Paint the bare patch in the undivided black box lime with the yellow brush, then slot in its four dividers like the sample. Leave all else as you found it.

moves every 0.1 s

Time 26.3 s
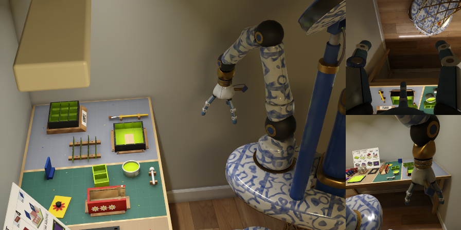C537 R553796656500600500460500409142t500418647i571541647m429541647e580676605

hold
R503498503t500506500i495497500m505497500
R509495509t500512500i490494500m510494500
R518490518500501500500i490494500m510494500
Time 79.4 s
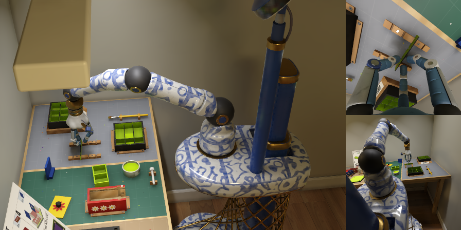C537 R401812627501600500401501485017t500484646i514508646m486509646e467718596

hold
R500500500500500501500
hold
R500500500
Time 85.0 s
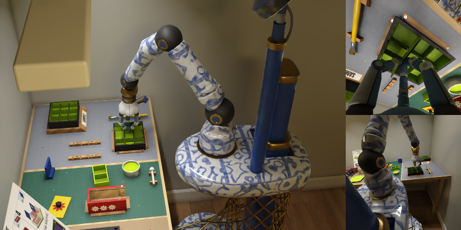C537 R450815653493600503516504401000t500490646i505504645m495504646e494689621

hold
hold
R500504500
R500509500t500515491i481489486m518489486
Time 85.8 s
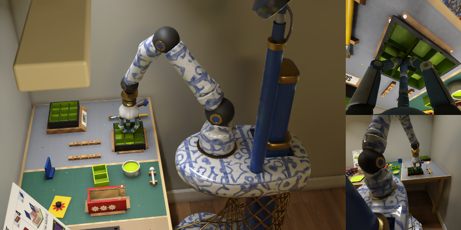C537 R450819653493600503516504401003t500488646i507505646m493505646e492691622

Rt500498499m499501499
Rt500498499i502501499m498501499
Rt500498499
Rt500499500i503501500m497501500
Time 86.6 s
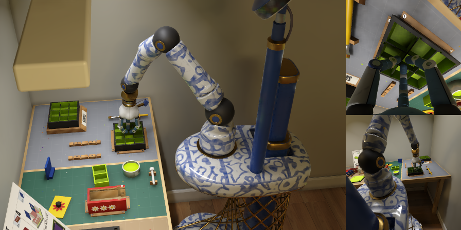C537 R450819653493600503516504401011t500486646i511507646m489507646e492691622

R500482500i501500500m499501500
R502473502t500497500i503501500m497502500
R509466506t500491500i508504500m492505500
R518462511t500486500i512507500m488507500
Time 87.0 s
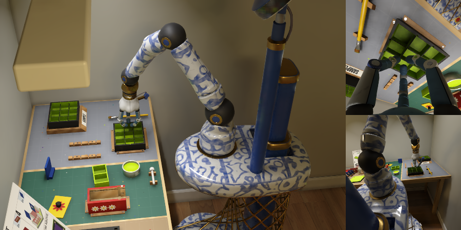C537 R451810653492600503516504401014t500484646i513507646m487508646e499685619

R527460517t500483500i515509500m485509500
R532462520t500484500i515509500m485508500
R529471517
R520480512
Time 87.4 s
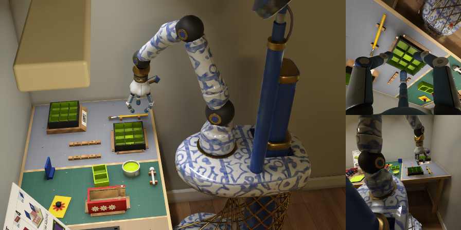C537 R464792661492600503516504401054t500464647i530518646m470517646e514678617

R510490506
R503497502
hold
hold
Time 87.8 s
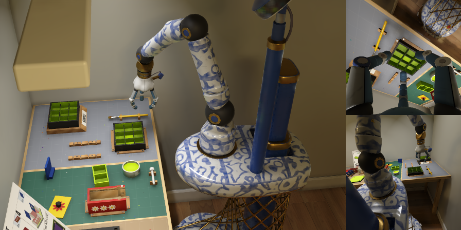C537 R466790662492600503516504401059t500462647i533519646m468519646e517677617

hold
hold
hold
hold
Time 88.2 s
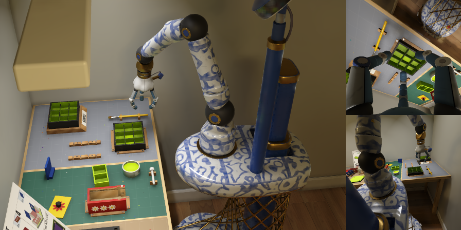C537 R466790662492600503516504401059t500462647i533519646m468519646e516677617

hold
hold
hold
hold
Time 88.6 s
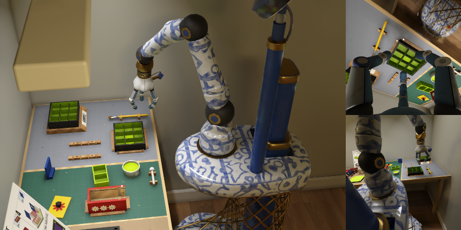C537 R466790662492600503516504401059t500462647i533519646m468519646e516677617

hold
hold
hold
hold
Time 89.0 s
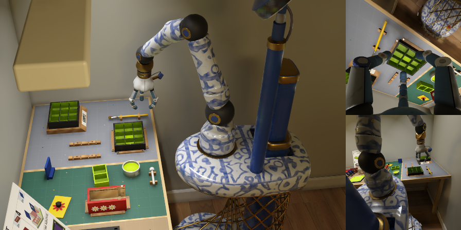C537 R466790662492600503516504401059t500462647i533519646m468519646e516677617

done
